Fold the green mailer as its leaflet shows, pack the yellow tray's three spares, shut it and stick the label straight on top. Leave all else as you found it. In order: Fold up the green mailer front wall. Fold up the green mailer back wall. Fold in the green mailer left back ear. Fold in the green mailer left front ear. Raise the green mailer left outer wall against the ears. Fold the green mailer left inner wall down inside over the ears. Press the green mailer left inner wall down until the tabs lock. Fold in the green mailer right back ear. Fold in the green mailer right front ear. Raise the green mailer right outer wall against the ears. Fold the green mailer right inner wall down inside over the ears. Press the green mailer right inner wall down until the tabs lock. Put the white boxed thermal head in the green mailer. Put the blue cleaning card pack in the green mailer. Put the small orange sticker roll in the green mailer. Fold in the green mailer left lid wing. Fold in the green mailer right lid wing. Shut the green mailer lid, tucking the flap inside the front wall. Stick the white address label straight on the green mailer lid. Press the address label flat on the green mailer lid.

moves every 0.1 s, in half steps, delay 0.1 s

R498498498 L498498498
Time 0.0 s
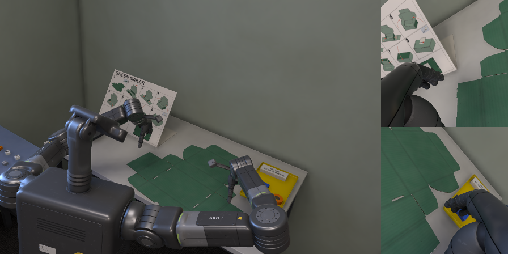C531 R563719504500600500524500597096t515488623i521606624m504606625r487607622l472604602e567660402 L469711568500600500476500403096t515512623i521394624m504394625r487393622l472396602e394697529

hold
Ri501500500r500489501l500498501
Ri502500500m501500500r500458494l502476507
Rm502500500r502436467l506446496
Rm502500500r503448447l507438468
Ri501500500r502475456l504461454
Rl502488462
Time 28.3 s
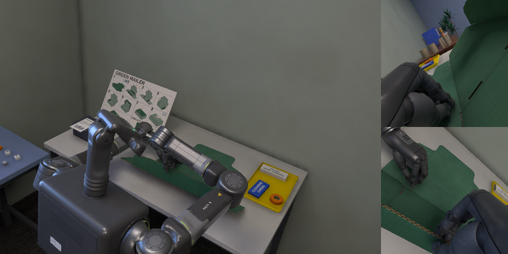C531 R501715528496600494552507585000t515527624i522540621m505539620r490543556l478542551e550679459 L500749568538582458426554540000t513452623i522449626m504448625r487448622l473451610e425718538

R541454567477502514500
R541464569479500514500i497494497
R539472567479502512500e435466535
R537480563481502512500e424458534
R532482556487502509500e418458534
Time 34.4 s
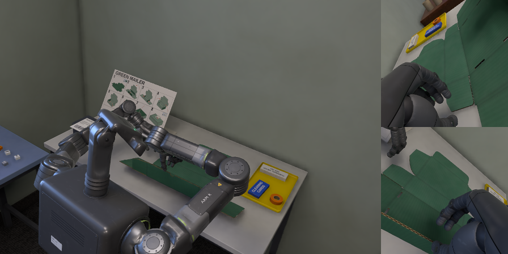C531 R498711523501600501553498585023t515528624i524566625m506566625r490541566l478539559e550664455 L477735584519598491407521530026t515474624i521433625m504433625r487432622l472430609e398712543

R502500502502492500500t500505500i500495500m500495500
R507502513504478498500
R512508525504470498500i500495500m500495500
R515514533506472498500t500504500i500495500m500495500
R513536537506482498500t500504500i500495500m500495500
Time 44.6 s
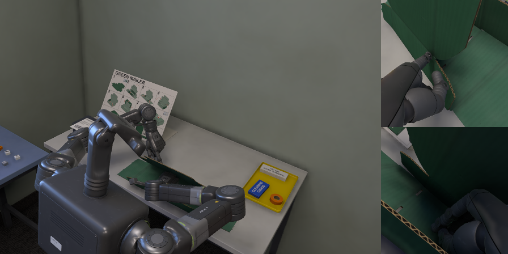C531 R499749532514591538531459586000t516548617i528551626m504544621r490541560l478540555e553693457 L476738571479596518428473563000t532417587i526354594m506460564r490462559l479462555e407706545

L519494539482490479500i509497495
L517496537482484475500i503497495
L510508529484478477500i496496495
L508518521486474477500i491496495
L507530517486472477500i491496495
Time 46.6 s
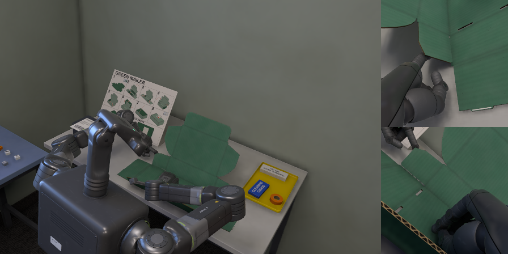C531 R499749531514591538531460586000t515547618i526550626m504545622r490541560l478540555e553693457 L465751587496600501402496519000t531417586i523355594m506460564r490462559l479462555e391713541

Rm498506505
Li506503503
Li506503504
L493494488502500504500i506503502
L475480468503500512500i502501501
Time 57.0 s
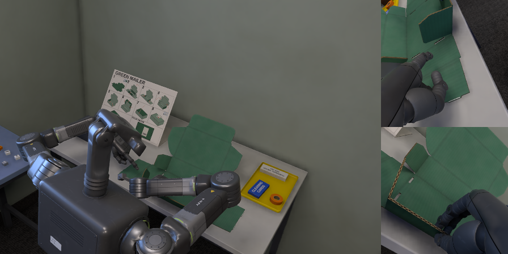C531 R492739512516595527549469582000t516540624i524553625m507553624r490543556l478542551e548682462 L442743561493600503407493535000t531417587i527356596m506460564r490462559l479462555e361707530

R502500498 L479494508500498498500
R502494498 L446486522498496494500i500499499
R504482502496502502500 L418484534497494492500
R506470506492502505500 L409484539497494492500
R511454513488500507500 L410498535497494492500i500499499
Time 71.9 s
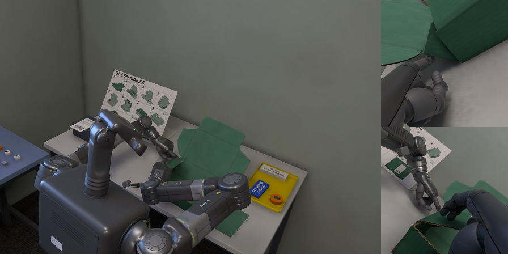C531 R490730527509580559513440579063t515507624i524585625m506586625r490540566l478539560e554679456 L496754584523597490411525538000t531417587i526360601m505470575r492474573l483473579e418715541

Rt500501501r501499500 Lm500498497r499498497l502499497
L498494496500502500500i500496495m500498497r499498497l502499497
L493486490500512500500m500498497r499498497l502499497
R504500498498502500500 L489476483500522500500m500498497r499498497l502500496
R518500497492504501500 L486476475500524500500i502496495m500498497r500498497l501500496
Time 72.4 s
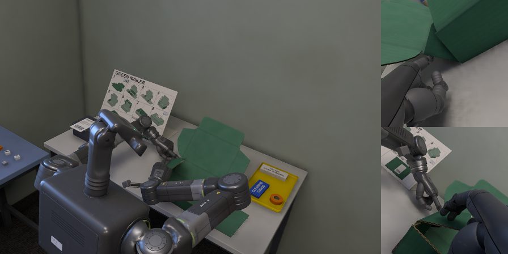C531 R490730527509580559513440579063t515507624i524585625m506586625r491540566l478539560e554679456 L496753584523597490412525541000t531417587i526358599m505466570r491471567l483472575e419715541

R530502496486506503500m499496500 L484484471500516500500i503496495m500497497r500498497
R532506498476504504500t499501500r499501500 L486492475500510500500i504497495r500498498l501499497
R524508502468502506500m499498500 L488498479500508500500i505497495m500497498r499497498l501499497e484502501
R518510505462500507500m499499500 L493500487m500497498r499497498l501499497e494498502
R512510503462500507500 L495500492500504500500i506497495r499497498l501499497e498498502
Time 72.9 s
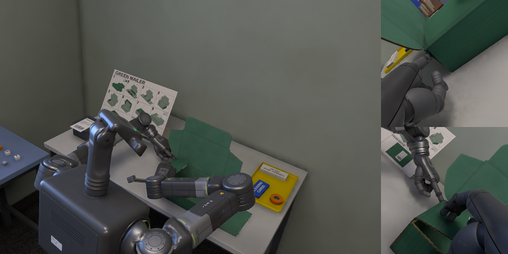C531 R494731526509587549516450585062t516508625i524585625m506583625r490540566l478539560e556676453 L493750579521597487418525551000t531417587i526355595m505463566r491468563l482472570e417714542

R510512503462500507500m500501501 Li505497495r500497498l501499497
R506512506462500507500t499501500m500502501e488472505 Lr500497498l501499497
R504514506460500507500m501503500e485476509 Li503497495r500498498l501499497
R499518508460500507500t500499500e481484515 Li502497495l500499497
R493526509460500507500e476496524 Li501497495l500498497
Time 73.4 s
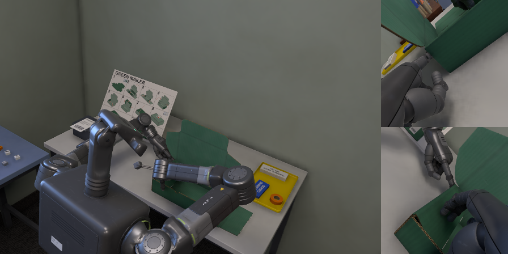C531 R497734527503599517518483597062t515508625i524586625m506584626r490540566l478539560e555668452 L492750578521597486419525553000t531417587i528354594m505460564r491462559l482471565e416714542

R489526511464500507500i500500501e472502528 Li500497495
R488516507476500506500 Li498496495l500498498
Ri501502501 Li497496495l500498497
R498500496498498500500 Li498498496
Li500503504l500498497
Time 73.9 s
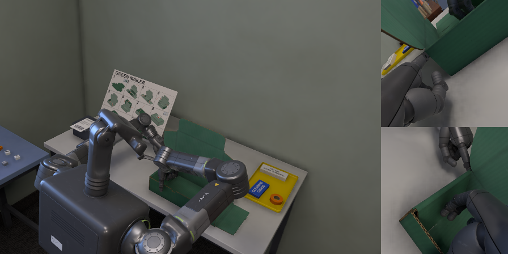C531 R495739528498600493519507598063t515507625i523585626m506586625r490540566l478539560e550668457 L492750578521597486419525553000t531417587i527351589m505460564r491462558l481468561e416714542

Li501502503
Ri501501499 Li503500499l500498498
Rt500501500i501503499 L478496506502494502500t494535530i497552530m500495536r499498535l499496527
Rt500506500i500501500m500497500r500500499l501500499 L444494522507480510500t490567538i494591525m499462561r496460563l494468549
Rt500508500i500499500m500496500r500500497l501500497 L422488530507470512500t487561531i494589515m499459554r495458557l491457546
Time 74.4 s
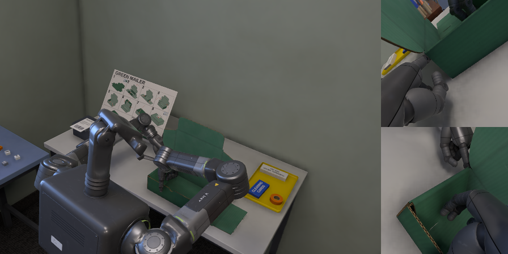C531 R495739528499600493518507598064t515507625i524586625m506586625r490540566l478539560e550668457 L491750579521597487418525552000t531421593i526361602m505462571r491465564l481467563e415714542

Rt500506500 L429480519505472510500t490538511i498530501r498464527l493458524
Rr500500497 L443466492500478504500t492524502i501488502m500485504r500485504l500479504
Ri500498500m500498500r500500497l500501498 L455442461498486496500t494517500i501478505r501493501l501490500
Rr500501498 L463418439497490490500t496509500l501494499
Rt499500500r500501500l500501500 L468410426497494490500t498502501
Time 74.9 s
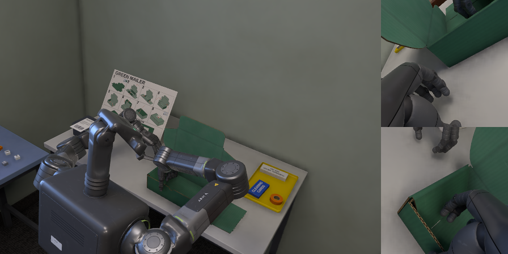C531 R495739528499600493518507598056t516513625i523585625m506582625r490540562l479539556e550668457 L475743580518598493408519535048t516486624i521425625m504420625r487422621l473422610e394715541

L490416421t500498501e443480492
Rm500499500r500500502l500500502 L518426418498500500500i500499500
L548442420500500504500
L571458426500500506500
Rr500500501l501499501 L587484435503500510500
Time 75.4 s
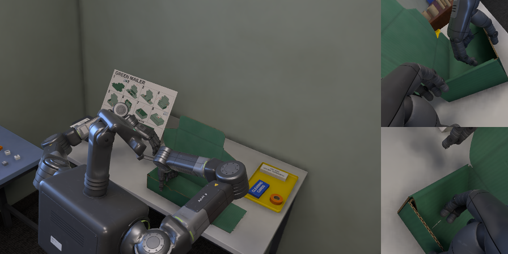C531 R495739528499600493518507598054t515512625i523584625m506580625r490541563l478540557e550668457 L475724562521598493408522532052t515487625i521420625m504420625r488420622l473417609e383711540

L596512444505500518500
Rr500500501 L581536460508502519500
Rl500500501 L548550478507502515500
L515558493505504512500
L502564498503508508500
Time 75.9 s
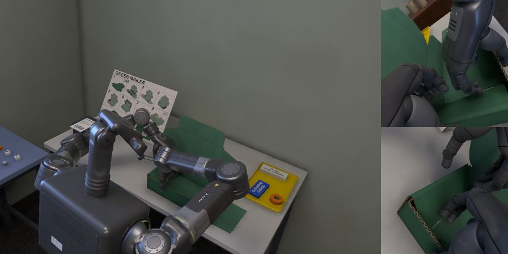C531 R495739528499600493518507598054t515512625i523583625m506580625r490541565l479539558e550668457 L494729550508600497406509534052t515487625i521420625m504420625r488419622l473417609e400712543

L502552498502508504500
L502528498
hold
R500498498
hold
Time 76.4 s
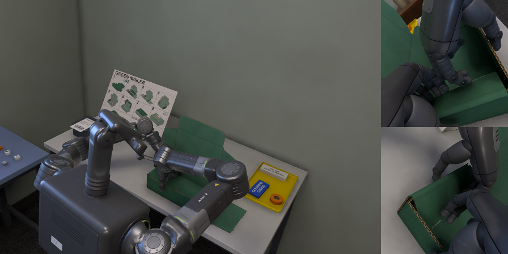C531 R495739528499600493518507598054t515512625i523583625m506580625r490541565l479539559e550668457 L494739550504600498407505538052t515487625i521420625m504420625r488419622l473417609e401716542

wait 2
R498496494 L502502494500508500500t500495500i500505500m500504501r500505500l500506500
R497492490 L503508492500516502500
R497486488t500496500i501502500m500506500 L505512490500518502500t500495500i500505500m500505500r500505500l500506500
R497482490t500497500i501501500m500505500r500500501l500500501 L505512492502516502500t500500499i500502500m500501500r500505500l500504500
R497476490t500496500i500502500m500507500 L501514492502512504500t501488498i500504499m500503499
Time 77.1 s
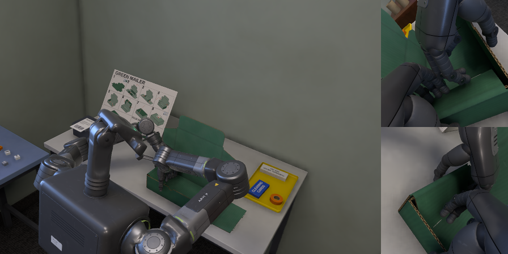C531 R495738527499600493518507598055t515512625i523583625m506580625r490541565l479539559e550667457 L495740550504600498411504545047t515485625i521424625m504422626r488424622l473423609e403716542

R499472492i500502500m500506500 L500514494502508504500t502475495i500510498m500505499r500503500
R501468492 L500514496502506504500t503467492i500514497m500508498r500504499
R501462492m499505500 L498514496502506504500t502474493i500513497m500507498r500506499
R501454492e499474490 L498514494t501485496i500514497m500508499r500503499l500504500
R501454492e497472490 L496512496502502504500t499497500i500509499m500505500l500507500e498498500
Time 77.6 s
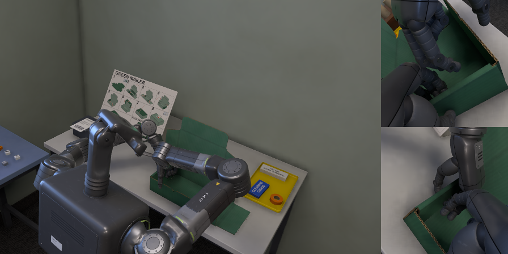C531 R494731525499600493518507598063t515508625i524586625m506587625r490541566l478539560e551664455 L495743550501600499414501551020t516465621i521431624m504429624r488430621l473426609e405716542

R502468494m500498500 Lt499502501i500506499m500503500e496496500
L496512498t499504502i500503500m500501500r500499501
Rm501497500 Lt499506501i500501500m500499500
Lt499505501i500500501m500498501
Lt500504501i500499501
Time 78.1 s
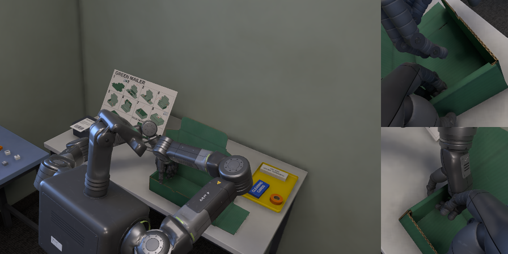C531 R494725524499600493518507598064t515508625i524586625m506587625r490541566l478539560e551660453 L494744549500600500414500552024t515471623i521433625m504431624r487430621l472433609e405716542

R496494494504502500500t500504500i500495500m500495500 L498500498t501496499i500503499m500501500r500502500
R487492491512506497500 L496498498t502488497i499507498m500504499
R481490489516508497500i500495500m500495500 L494498500t501490497i499506498m500503499
R479492492518506497500t500503500i500496500m500495500 L494496500t501491498i500507499m500504500r500502499l500502500
R482494497516504497500t500503500 L494496500t501489497i500508498m500504499r500502499
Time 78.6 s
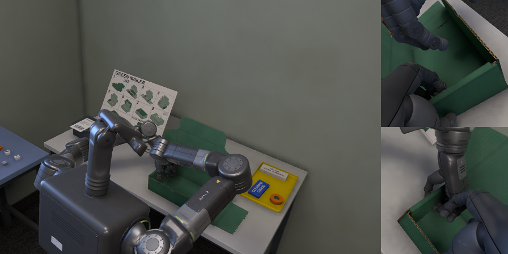C531 R492724524500600499522501598055t515511625i524581625m507582625r490541566l478539560e550659453 L493745550499600500414499552023t515470623i521433625m504431624r487431622l472433609e404716542

R484498503516502497500t500499500i500499500m500499500 L494496500500502500500t501486496i500510498m500505499r500503499
R487500509514500497500t500505499i500497500m500497499l501500499 L494496502t502484495i499510497r500502500
R487500509512500497500t500501500i500499500m500499500l501500500 L494496502500502500500t501483495i499511497m500506498l500501500
R486502505510498497500t500504500i500498500m500498500 L496496500502502500500
R486506499510498497500t500500501i500501500m500501500 L496498498r500502500l500501500
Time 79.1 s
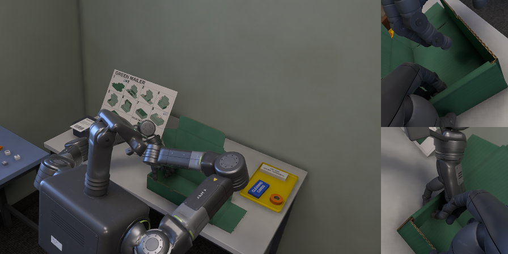C531 R489724526502599511523489597048t515515624i524578625m506578625r490541566l479539559e547659456 L492745551500600500415500553022t515470623i521434625m504433625r487433621l472435609e403716542

R486508495510496497500t500501500e492500507 L498498498i500512497m500506498l500501500
R484508495508496499500t500499500
R484506497506496500500
R486508499
R490506503 Lt501483495r500503499
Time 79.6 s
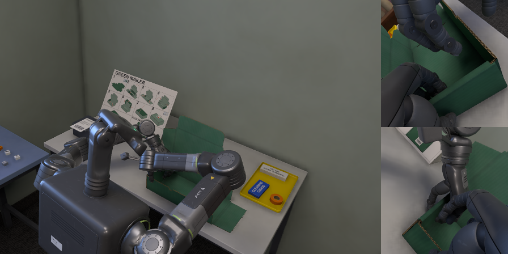C531 R484726526504598519520481596048t515515625i524578625m507578625r490541566l479539559e545660458 L491745551500600501415500553021t515470623i521434625m504433625r487434621l472436609e403716542

R490504505
R492500505
hold
hold
hold
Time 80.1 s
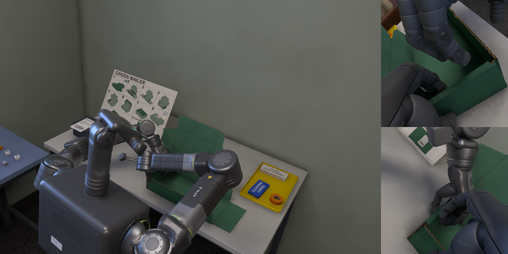C531 R482727528504598519520481596048t515515625i524578625m507578625r490541566l479539559e543661460 L491745551500600500415500553021t515470623i521434625m504434625r487434621l472436609e403716542

hold
hold
R502498496
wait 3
L502498496t500487496i500508498m500504499r501501500
L504500496t500496499i500503500m500501500r500501500
L506500494t500501500i500499500m500499500r500499500l500499500
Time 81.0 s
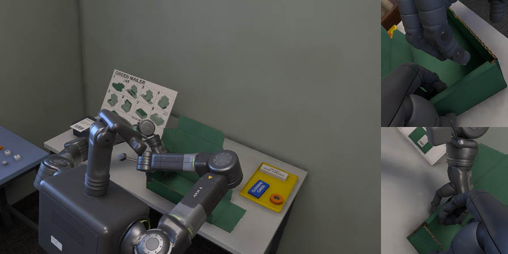C531 R482727527504598519520481596048t515515625i524578625m507578625r490541566l479539559e544661460 L491745551500600501415499553021t515470623i521434625m504434625r487434621l472436609e403716542

L506500496500498500500t500501500i500499500m500499500l500498500
L506502494t500501500i500498500m500498500r500497500l500497500
L506502496t500501500i500497500m500497500r500497500l500497500
L508502493m500497500r500497500
L508502495500498500500
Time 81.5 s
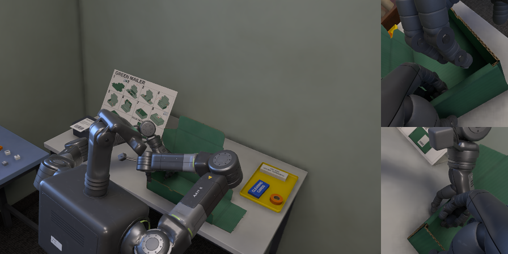C531 R482727527504598519520481596048t515515625i524578625m507578625r490541566l479539559e544661460 L493745550500600500415500552028t515475624i521432625m504431625r487432621l472433609e404716542

Ll500499500
L502500496t500498499
Lt500497499
hold
Li500500499m500500499
L500498498t501501500i500499500m500504500r500504500l500505500
L496498500t501491499i500505499m500502500l501500500
